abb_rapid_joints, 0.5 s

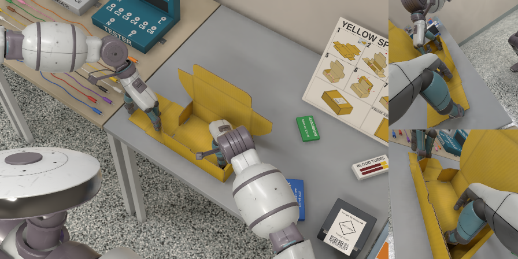R joints 76 40 -63 110 50 -63 19, 683 -29 22, 0 -1 -100, 72 70 0, 44, tips 21 14 153, 21 103 154, 9 54 92. L joints 108 60 -102 101 118 -52 -64, 638 230 33, -2 -1 -100, 0 100 -1, 61, tips 21 -2 153, 23 -113 155, 9 -55 93. Torso joints 449. Base. Camera -56 -478 1483, 44 32 -84, 59 -81 0
T_ROB_R: MoveAbsJ [76.4,39.8,-63.5,110.1,50.0,-63.4,18.9], vmax, fine, tool0;
T_ROB_R: g_MoveTo 44.3;
T_ROB_R: Set_thumb [21.4,13.7,152.9];
T_ROB_R: Set_index [21.3,102.7,153.7];
T_ROB_R: Set_middle [8.8,54.2,92.4];
T_ROB_L: MoveAbsJ [108.5,60.0,-101.9,101.4,118.2,-51.5,-64.2], vmax, fine, tool0;
T_ROB_L: g_MoveTo 61.0;
T_ROB_L: Set_thumb [21.1,-2.3,153.3];
T_ROB_L: Set_index [22.8,-112.8,155.0];
T_ROB_L: Set_middle [8.7,-54.8,92.9];
Set_torso [448.9];
Set_base [0.0,0.0,0.0];

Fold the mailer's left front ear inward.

T_ROB_R: MoveAbsJ [75.1,39.4,-64.2,108.9,48.7,-61.9,18.9], vmax, fine, tool0;
T_ROB_R: g_MoveTo 41.6;
T_ROB_R: Set_thumb [25.4,19.2,153.2];
T_ROB_R: Set_index [21.4,107.2,153.9];
T_ROB_R: Set_middle [8.8,54.3,92.4];
T_ROB_L: MoveAbsJ [108.7,53.0,-103.1,102.8,112.9,-47.1,-54.6], vmax, fine, tool0;
T_ROB_L: g_MoveTo 60.7;
T_ROB_L: Set_thumb [21.3,-3.0,152.8];
T_ROB_L: Set_index [21.2,-113.5,154.6];
T_ROB_L: Set_middle [8.7,-54.1,93.3];
Set_torso [450.5];
